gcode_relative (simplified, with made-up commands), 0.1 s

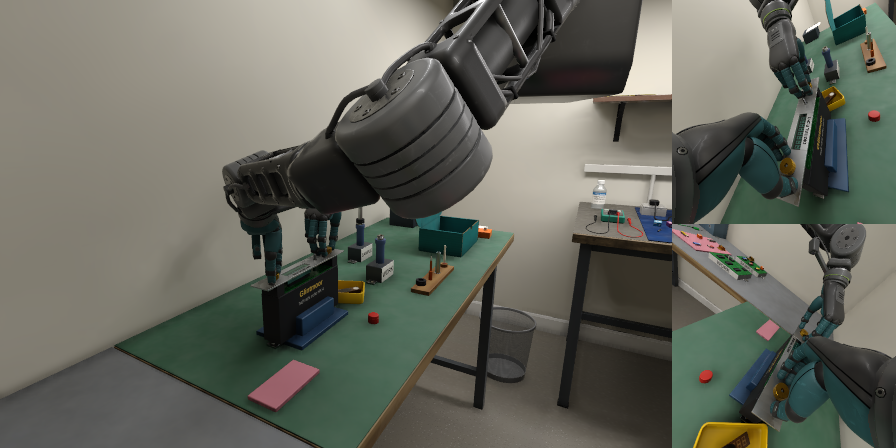R 405 -27 152, 0 0 -100, 20 98 0, 33, tips 15 23 124, 24 71 126, 6 71 125, -10 40 66. L 456 154 152, 0 1 -100, -38 92 1, 33, tips 15 -23 124, 24 -71 125, 6 -71 125, -10 -40 66. Base. Camera 125 817 432, 28 -93 -24, -96 -29 -1

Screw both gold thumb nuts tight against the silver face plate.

T1 G91 G1 X0.2 Y-0.4 Z-0.1 A-0.5 B0.0 C9.2 S27.5
T1 M100 (thumb) 0.0 4.7 0.0
T1 M100 (index) 0.0 -4.1 0.0
T1 M100 (middle) 0.0 -4.0 0.0
T2 G91 G1 X0.0 Y0.0 Z0.0 A0.3 B0.0 C9.0 S28.5
T2 M100 (thumb) -0.5 -4.1 -0.2
T2 M100 (index) 0.0 2.1 0.0
T2 M100 (middle) 0.0 3.1 0.0
